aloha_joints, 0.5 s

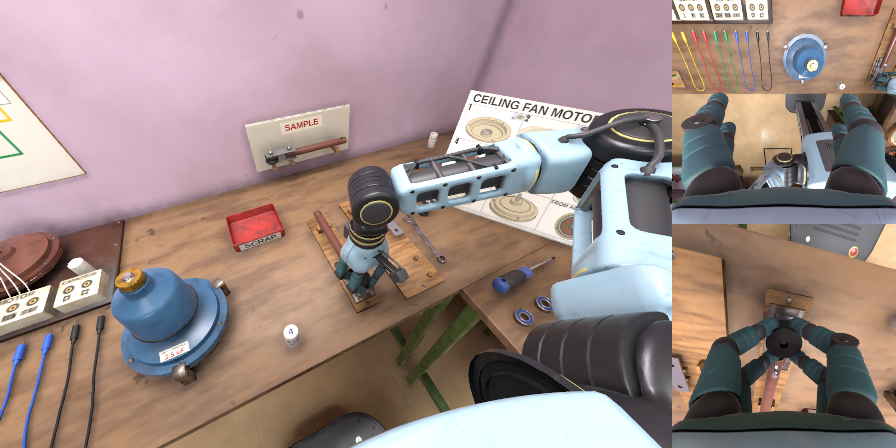R joints 109 61 -116 133 91 -77 -34, 352 -197 53, -1 0 -100, -22 97 1, 10, tips 19 -13 130, 19 13 130, -19 11 130, -19 -11 130. L joints 160 31 -129 70 -39 115 -60, 412 240 459, 0 0 -100, 0 -100 0, 112, tips 19 66 131, 19 -66 131, -19 -66 131, -19 66 131. Torso joints 616. Base. Head -25 47. Camera 125 -34 515, 62 -29 -73, -42 -91 0
[2.796, 0.534, -2.255, 1.215, -0.677, 2.014, -1.052, 1.00, 0.019, 0.066, 0.131, 0.019, -0.066, 0.131, -0.019, -0.066, 0.131, -0.019, 0.066, 0.131, 1.903, 1.072, -2.027, 2.313, 1.586, -1.344, -0.592, 0.09, 0.019, -0.013, 0.130, 0.019, 0.013, 0.130, -0.019, 0.011, 0.130, -0.019, -0.011, 0.130, 0.616, 0.000, 0.000, 0.000, -0.436, 0.821]

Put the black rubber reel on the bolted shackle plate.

[2.796, 0.534, -2.255, 1.215, -0.676, 2.014, -1.052, 1.00, 0.019, 0.066, 0.131, 0.019, -0.066, 0.131, -0.019, -0.066, 0.131, -0.019, 0.066, 0.131, 1.867, 1.063, -2.047, 2.306, 1.539, -1.313, -0.583, 0.00, 0.019, -0.002, 0.126, 0.020, -0.008, 0.120, -0.018, -0.003, 0.123, -0.018, 0.003, 0.123, 0.616, 0.000, 0.000, 0.000, -0.436, 0.820]
